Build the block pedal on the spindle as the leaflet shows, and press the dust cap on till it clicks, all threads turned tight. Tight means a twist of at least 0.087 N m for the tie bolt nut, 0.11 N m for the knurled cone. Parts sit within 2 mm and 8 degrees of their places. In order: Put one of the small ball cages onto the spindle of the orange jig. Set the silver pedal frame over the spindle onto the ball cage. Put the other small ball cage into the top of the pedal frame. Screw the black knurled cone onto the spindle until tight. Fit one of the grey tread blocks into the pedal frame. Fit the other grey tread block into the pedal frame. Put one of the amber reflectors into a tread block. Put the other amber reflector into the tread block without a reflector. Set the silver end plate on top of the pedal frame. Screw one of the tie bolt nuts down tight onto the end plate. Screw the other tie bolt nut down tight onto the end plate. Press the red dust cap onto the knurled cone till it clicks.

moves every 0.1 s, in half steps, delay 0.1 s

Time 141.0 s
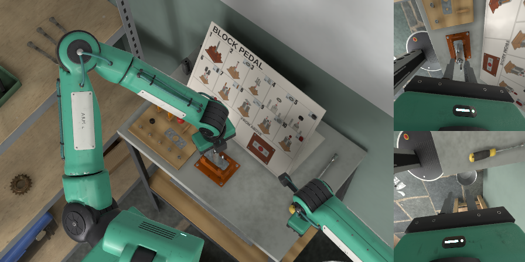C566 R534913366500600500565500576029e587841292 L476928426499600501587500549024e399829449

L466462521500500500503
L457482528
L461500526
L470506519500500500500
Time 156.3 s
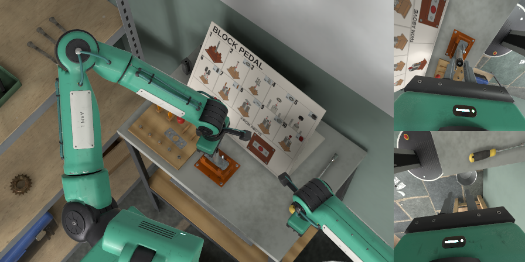C566 R534913366500600500565500576029e587841292 L476928426500600501464501407022e398829449

L498498499500398500500e505496496
L498496499500400500500e502504501
L498498499500400500500e501504503
L498500499500398500500e503502502
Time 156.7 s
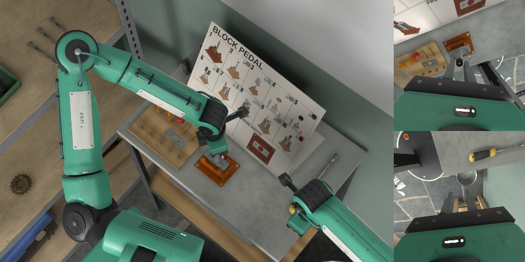C566 R534913366500600500565500576029e587841292 L475928426500600501539501408022e397830450

L498498499500398500500e502506504
L498498499500400500500
L498498499500400500500e501504503
L499498497500400500500e499512506
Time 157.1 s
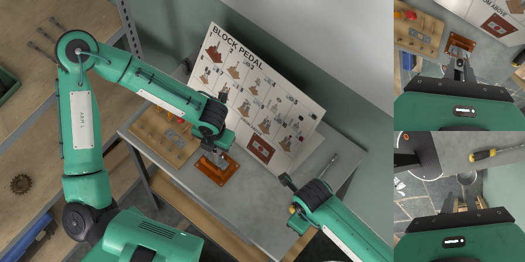C566 R534913366500600500565500576029e587841292 L475928426499600501592501461022e397829449

L498500499500398500500e503500499
L498498499501398498500e501506503
L499496497501400498500e501504503
L499498497500422500500
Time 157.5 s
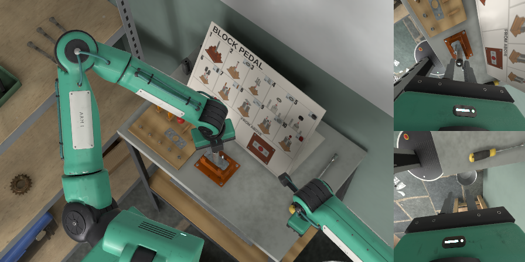C566 R534913366500600500565500576029e587841292 L475928426500600501593500537022e397831450

L499498497500462500500
hold
hold
hold
L498498499500500500478
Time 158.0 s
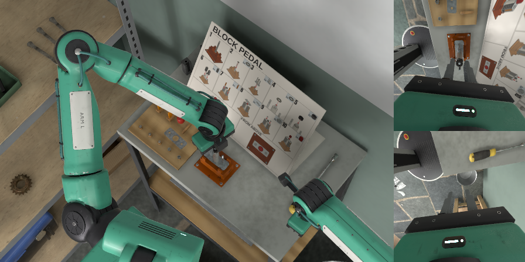C566 R534913366500600500565500576029e587841292 L475928426500600501580500560022e397829449

hold
hold
hold
L498500499500524500500
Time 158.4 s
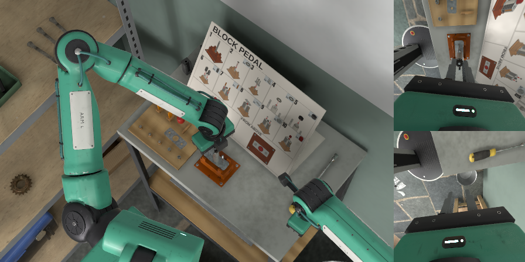C566 R534913366500600500565500576029e587841292 L475928426500600501580500560016e397829449

L498500499500566500500e497522512
L498500499500592500500
L498500499500600500500
L498500499500600500500e494528513
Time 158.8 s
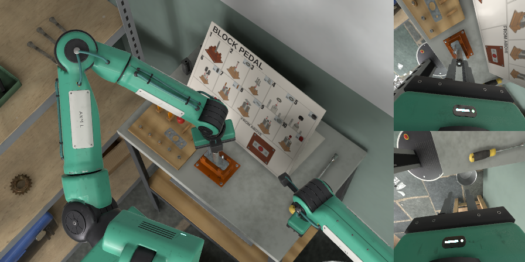C566 R534913366500600500565500576029e587841292 L476928426500600501599500512016e396832451

L497500498500600500500
L497500498500602500500e497526512
L497500498500602500500
L497500498500600500500e498524511
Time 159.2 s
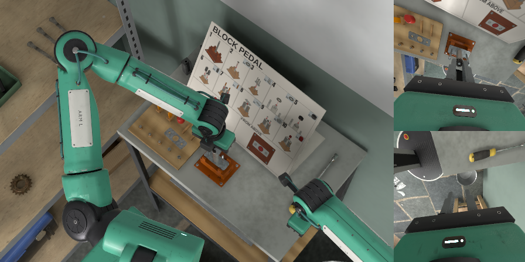C566 R534913366500600500565500576029e587841292 L476928426500600501580501440016e395837453

L497500498500602500500
L497500498500602500500
L497500498500602500500
L496500500500600500500e505500499
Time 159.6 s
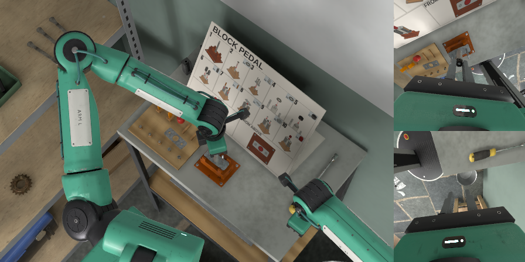C566 R534913366500600500565500576029e587841292 L476928426500600501515501401016e394841455

L496500500502600501500
L496500500502602501500
L496500500500600500500
L496500500500600500500e507494497
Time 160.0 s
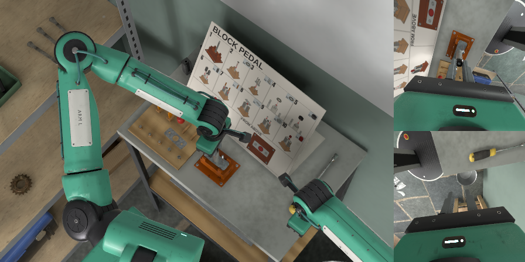C566 R535913366500600500565500576029e587841292 L476928426500600500442500419016e394842455

L496500500502602501500
L497500501502602501500
L497500501500600500500
L497500501500600500500e504494498
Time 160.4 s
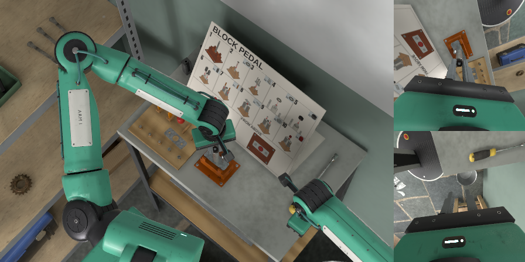C566 R534913366500600500565500576029e587841292 L476928426499600500402499483016e394841455

L497500501500602500500
L497500501501602498500
L497500501501602498500
L497500501500600500500e507492497
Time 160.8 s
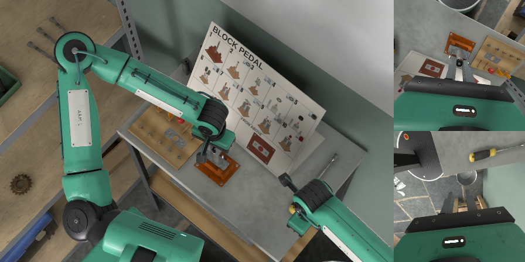C566 R534913366500600500565500576029e587841292 L476928426500600501417499556016e394842455

L497500501500600500500
L497500501501600498500
L497500501501602498500
L498500499500578500500
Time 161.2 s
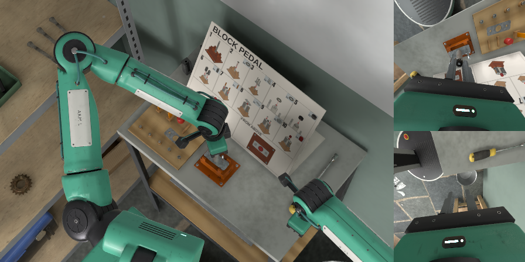C566 R534913366500600500565500576029e587841292 L475928426500600501480499598016e393842455

L498500499502538501500
hold
hold
L498500499500500500510
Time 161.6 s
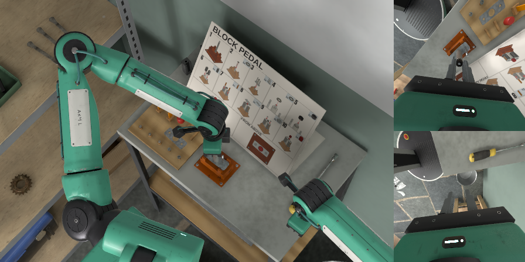C566 R534913366500600500565500576029e587841292 L475928426499600501506499600016e394843456

L498500499500500500507
L498498499500492500500
L499498497500454500500e504496500
L501498498500416500500
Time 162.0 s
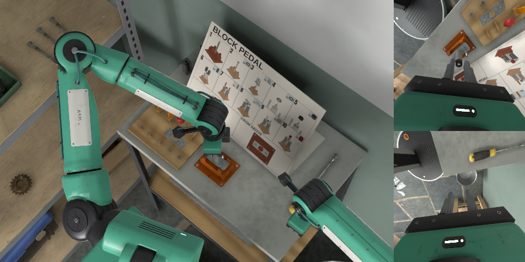C566 R534913366500600500565500576029e587841292 L475928426499600501499499600023e393843456

L498498499500398500500e506486494
L498498499502394501500
L499498497502394501500
L499498497500394500500e507484492
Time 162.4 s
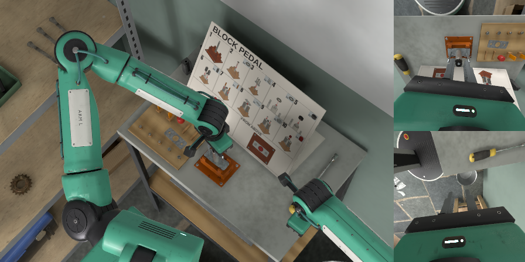C566 R534913366500600500565500576029e587841292 L475928426499600501430499571023e394839454

L498498499500396500500
L498498499500394500500
L498498499500394500500e508480491
L499498497500394500500
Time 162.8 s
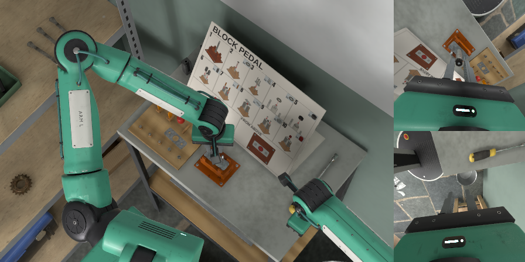C566 R534913366500600500565500576029e587841292 L475928426499600500400499498023e396834452

L499498497502396501500
L499498497502396501500e511486493
L501498498500394500500e500508504
L498498499500396500500
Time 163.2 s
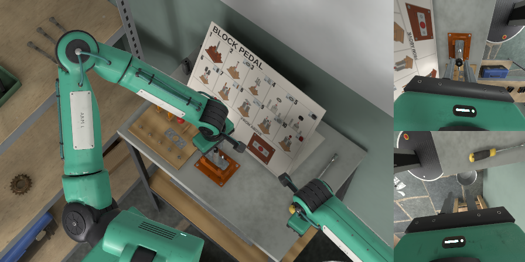C566 R534913366500600500565500576029e587841292 L476928426499600501431500427023e397830450

L497498501500394500500e505494496
L499498497500394500500e501508505
L499500497500394500500e502504504
L498500499500394500500e501510505
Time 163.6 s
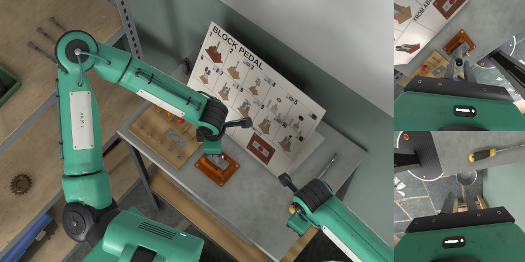C566 R534913366500600500565500576029e587841292 L476928426499600501505501400023e397830450

L498498499500396500500e500506504
L498498499500396500500
L498498499500394500500e502502501
L499498497500394500500e500508504
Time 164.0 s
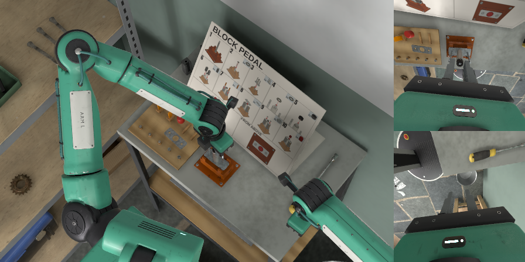C566 R534913366500600500565500576029e587841292 L475928426500600501575501434023e398829449

L498500499500394500500e500510504
L498498499500396500500e503506502
L498498499500396500500e505496499
L498498499501402498500e507494497
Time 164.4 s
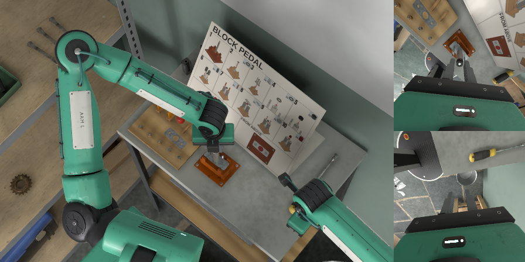C566 R534913366500600500565500576029e587841292 L475928426499600500600501509023e397831450

L499498497501440498500e505502499
L499498497500478500500
hold
hold
